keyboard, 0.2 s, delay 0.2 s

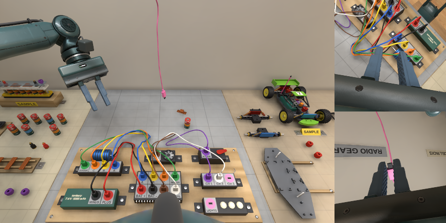R -11 -93 419, -46 65 61, -80 0 -60, 12. L -189 302 353, 39 76 -51, -79 0 -61, 26. Base. Head 0 43. Camera 1294, 0 68 73, 100 0 0

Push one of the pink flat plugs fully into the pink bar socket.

R> x12
